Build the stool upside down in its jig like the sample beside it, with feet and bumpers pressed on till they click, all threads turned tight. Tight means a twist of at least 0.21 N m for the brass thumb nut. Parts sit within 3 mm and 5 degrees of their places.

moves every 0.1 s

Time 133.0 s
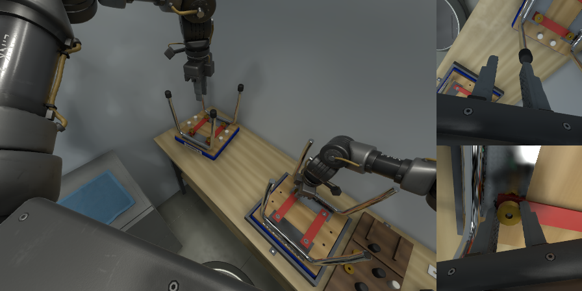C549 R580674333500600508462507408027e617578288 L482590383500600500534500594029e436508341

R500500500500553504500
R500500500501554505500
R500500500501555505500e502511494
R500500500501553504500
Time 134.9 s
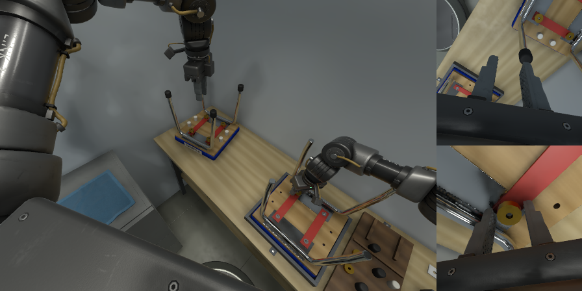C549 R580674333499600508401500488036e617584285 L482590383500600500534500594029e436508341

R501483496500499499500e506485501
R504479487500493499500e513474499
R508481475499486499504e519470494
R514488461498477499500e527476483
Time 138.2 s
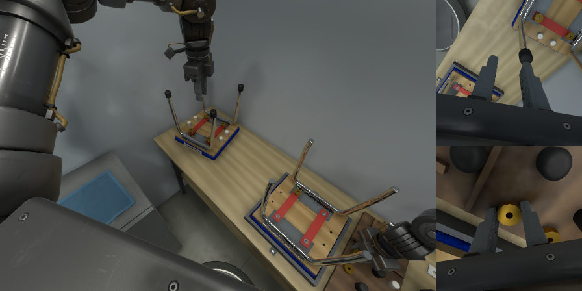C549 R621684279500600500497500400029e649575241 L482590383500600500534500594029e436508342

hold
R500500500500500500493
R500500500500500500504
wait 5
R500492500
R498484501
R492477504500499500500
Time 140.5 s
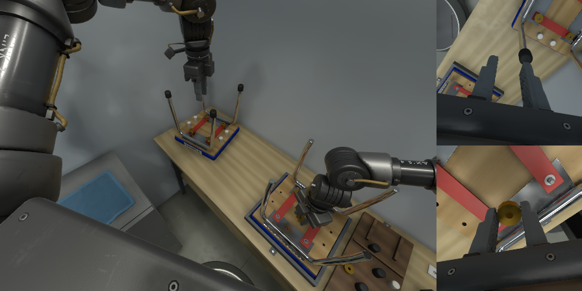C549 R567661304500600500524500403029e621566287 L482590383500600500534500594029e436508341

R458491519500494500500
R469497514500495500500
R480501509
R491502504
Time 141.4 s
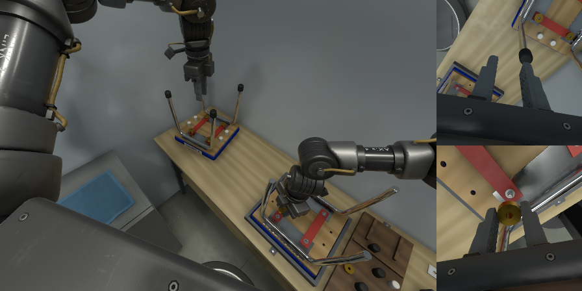C549 R555660310500600500529500404029e608565297 L482590383500600500534500594029e436508341

R500514499
R500520499
R500521499
R500519499
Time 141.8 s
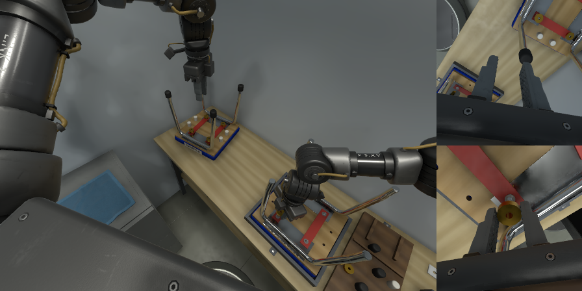C549 R555667309500600499529499404029e607571297 L482590383500600500534500594029e436508341

R500516499
R500512500
R500508500
R500504500
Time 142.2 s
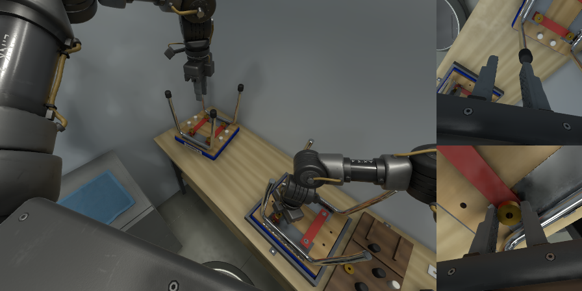C549 R555672309500600500529499404029e606575296 L482590383500600500534500594029e436508341

hold
hold
R500501500500507501500
R500501500501516501500e503501498
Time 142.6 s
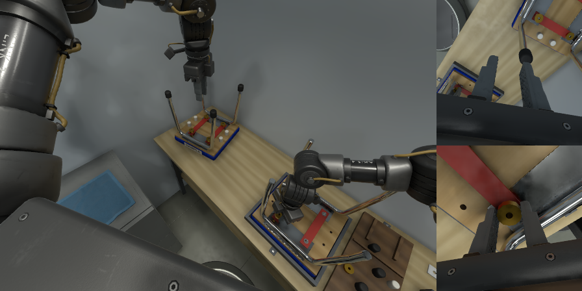C549 R555672309500600500523500403029e607575296 L482590383500600500534500594029e436508342

R500501500501528501500
R500500500500538502500
R499500500499544504500
R499500500499542505510
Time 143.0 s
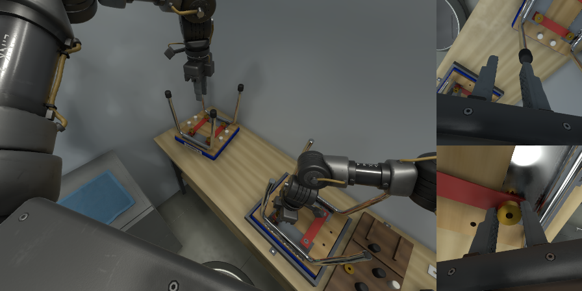C549 R555672309496600500469499405029e609578293 L482590383500600500534500594029e436508341

R499500500500527504507
R500500500500510502500
hold
R499500500500496500500
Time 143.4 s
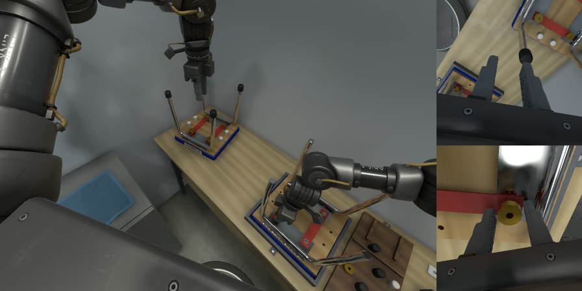C549 R555672309494600501455498411036e612580291 L482590383500600500534500594029e436508341

R499500500501478500500e498493504
R500500500502459500500
R501499500503448500500
R500499499504445500500
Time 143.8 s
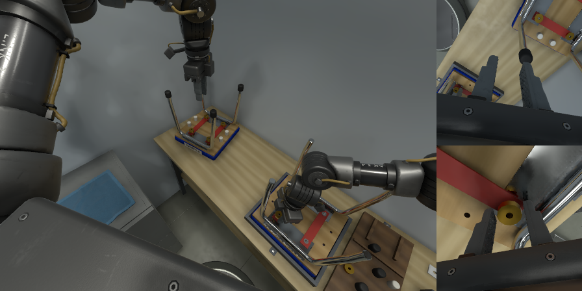C549 R555672309493600501512501401036e611577292 L482590383500600500534500594029e436508341

R500500500504446500500e497489505
R500500500504446500500
R500500500504446500500
R500500500504446500500
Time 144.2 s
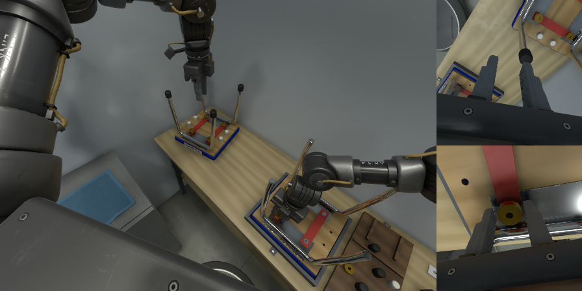C549 R555673309493600501578506438036e611573294 L482590383500600500534500594029e436508341

R500500499504445500500e496489505
R500499500504445500500
R500499500505446500500
R500500500505446500500
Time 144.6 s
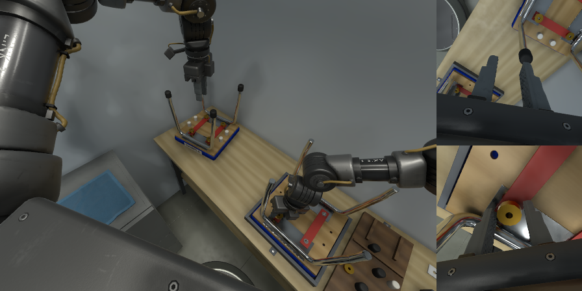C549 R555673309492600501599508511036e609568296 L482590383500600500534500594029e436508341

R500500500505445500500e496487505
R500500500504449500487
R500499500502467500500
hold
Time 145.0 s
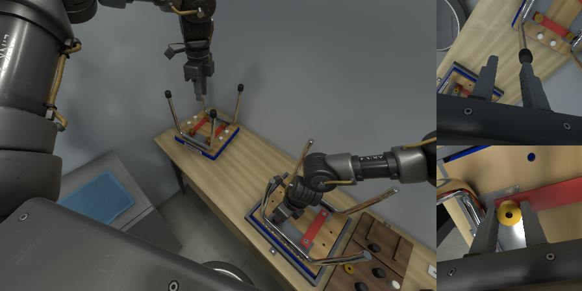C549 R555673309491600501577506563029e607564298 L482590383500600500534500594029e436508341

hold
R500500500500504501500
R500500500499522501493
R500500500496542501500
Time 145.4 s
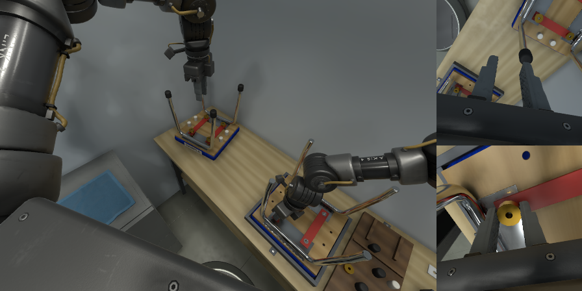C549 R555673309492600502588506548027e608565297 L482590383500600500534500594029e436508342

R500500500495553501500
R500500500495553502500e507509494
R500500500495553502500
R500500500495554502500
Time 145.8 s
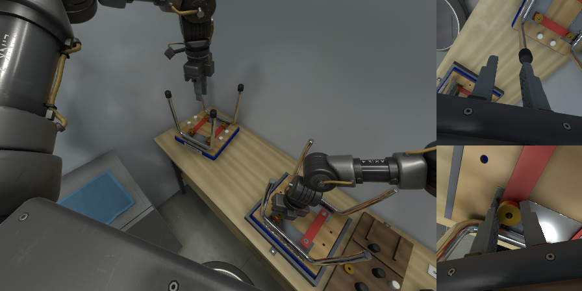C549 R555673309492600501596508473027e610569295 L482590383500600500534500594029e436508341

R500500500495555501500
R500500500495555501500e505511494
R500500500496554501500
R500500500496554501500e504508495
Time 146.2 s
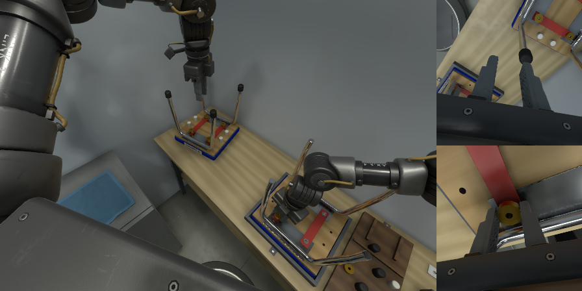C549 R555673309492600501548505413027e612574293 L482590383500600500534500594029e436508341

R500500500496554501500
R500500500495554501500
R500500500495554501500
R500500500495551501510
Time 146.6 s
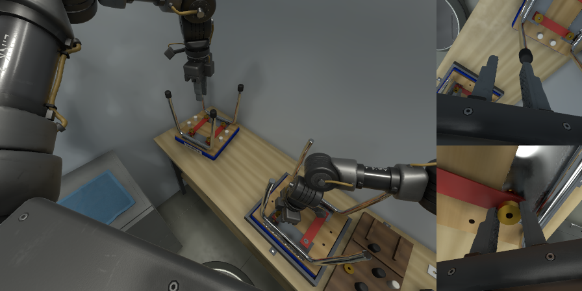C549 R555673309491600502473500404027e613579290 L482590383500600500534500594029e436508342

R500500500496533501509e499504499
hold
hold
hold
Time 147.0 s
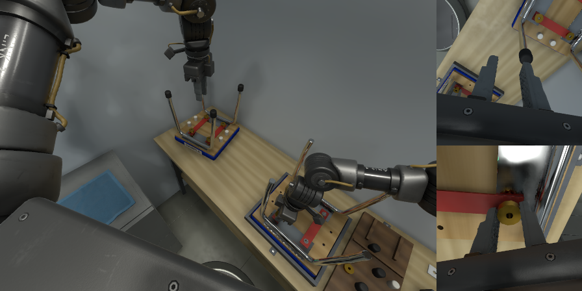C549 R555673309491600502454498411027e614580290 L482590383500600500534500594029e436508342

hold
hold
hold
R499500499500496500500
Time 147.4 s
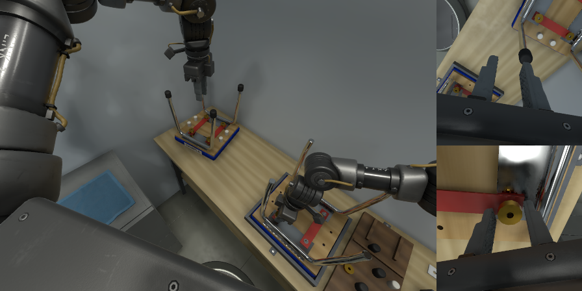C549 R555673309491600501455497411036e613579290 L482590383500600500534500594029e436508341

R499500499502475500500
R500500500504453499500
R501500500505441499500e497488506
R500500500506438500500
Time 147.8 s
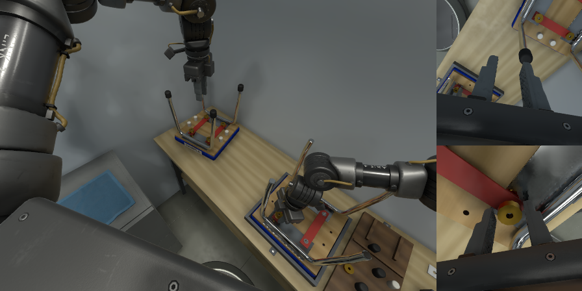C549 R555673309491600501520503402036e612577291 L482590383500600500534500594029e436508341

R500500500506437500500
R500499500506438499500e495487507
R500499499505438499500
R499500500505438499500
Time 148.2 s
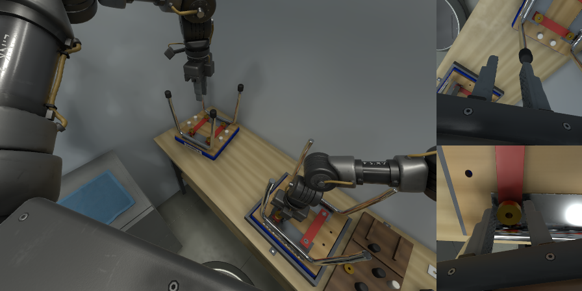C549 R555673309491600501589508455036e611572294 L482590383500600500534500594029e436508342

R500500500506438499500
R500500500506439500500e495487506
R500500500505438500500
R500499500505437499500
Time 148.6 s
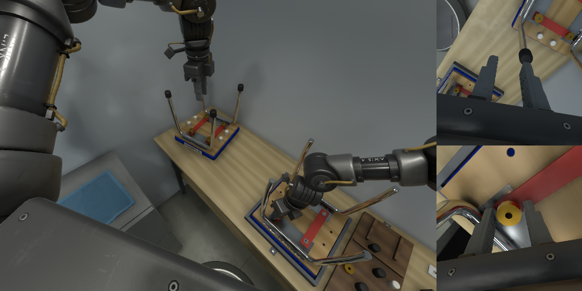C549 R554673309491600501591508542036e609567296 L482590383500600500534500594029e436508341

R500499500506438499500e498495502
R500500500505443500487
R500500500503463500500
R500500500
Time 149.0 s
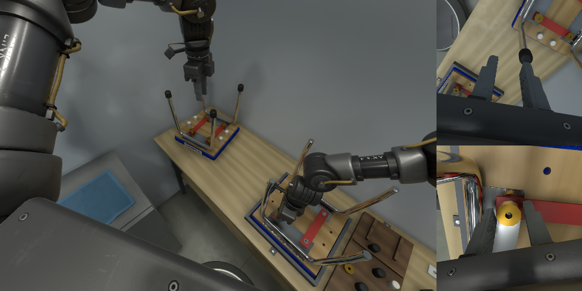C549 R554673309491600501546503589028e607564298 L482590383500600500534500594029e436508341

hold
hold
hold
R500500500500504500494
R500500500498525500500
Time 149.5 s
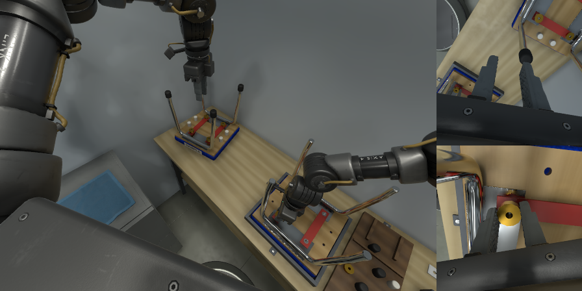C549 R554673309491600501547503588027e607565298 L482590383500600500534500594029e436508341

R500500500496547501500
R500500500494559501500
R500500500493562502500
R500500499494562502500
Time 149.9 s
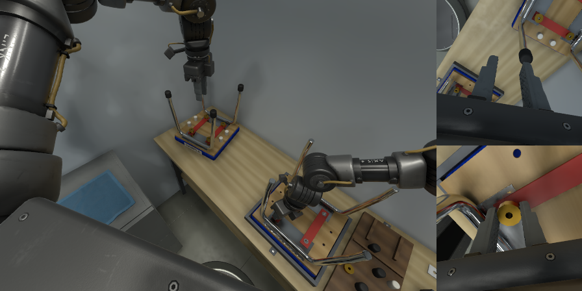C549 R554673309492600501595507530027e610570295 L482590383500600500534500594029e436508341

R500500499495562502500
R500500499494561502500e505510494
R500500499494561502500
R499500499494562502500
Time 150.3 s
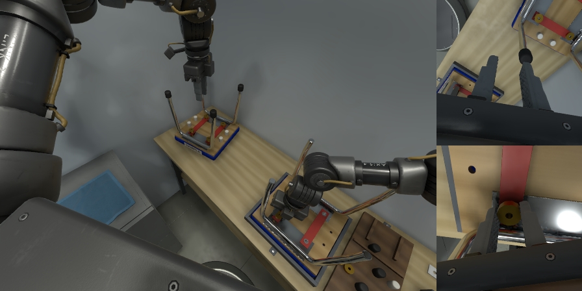C549 R555673309492600501583508444027e612574293 L482590383500600500534500594029e436508341

R499500500495562501500
R499500500495562501500e503511494
R499501500495562501500
R499501500495562501500
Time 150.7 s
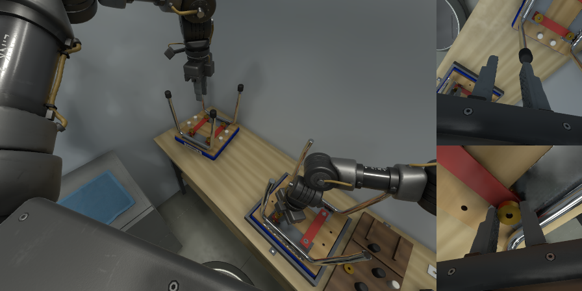C549 R555673309491600502509502400027e613580290 L482590383500600500534500594029e436508342

R499501500494558501510e502509496
R499500500496537501509
R499500500498515501500
hold
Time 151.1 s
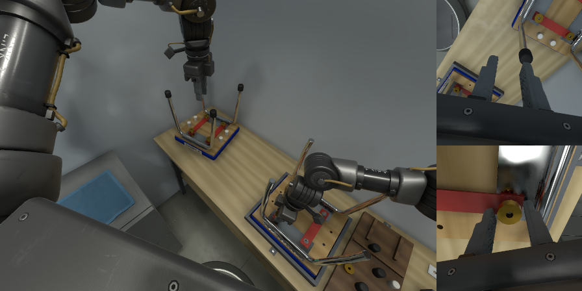C549 R554672309491600502454498411036e614582289 L482590383500600500534500594029e436508341

hold
hold
R500500500502475500500
R500500500504450499500
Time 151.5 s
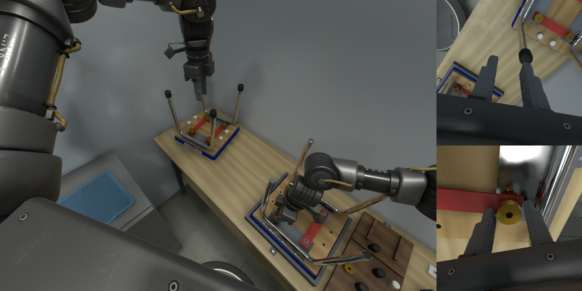C549 R554673309491600501465498406036e614582289 L482590383500600500534500594029e436508341

R500500500505439499500
R500499500506438499500e498487506
R500500500506438500500
R500500500505439499500
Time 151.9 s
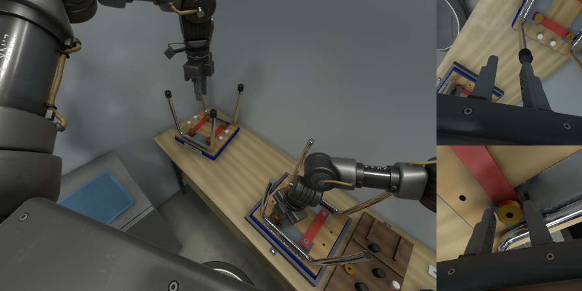C549 R554673309491600501551506414036e613577291 L482590383500600500534500594029e436508341

R500500499505439499500e496489506
R500499500506438499500
R500500500506437500500
R500500500505437500500e495485507
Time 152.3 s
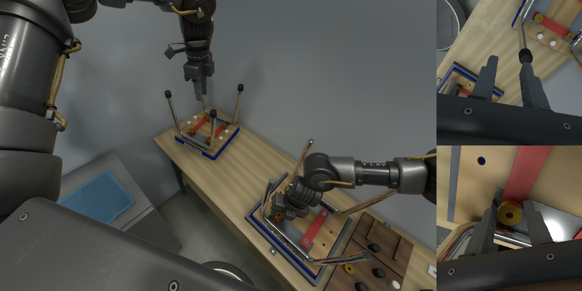C549 R554673309491600501599509487036e611573293 L482590383500600500534500594029e436508341

R500500500505439499500
R500499500506438499500
R500499499506438499500
R500499500505442500487
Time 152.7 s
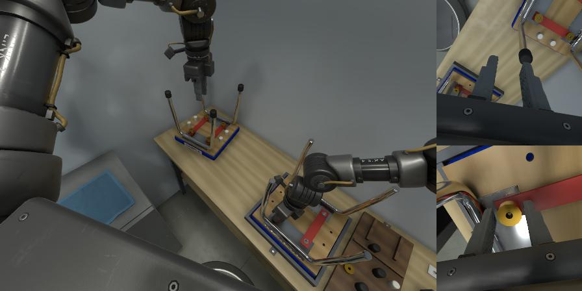C549 R554673309491600502572505569036e609567296 L482590383500600500534500594029e436508341

R500500500503463500500
hold
R500500500500498500500
R500500500500504500500
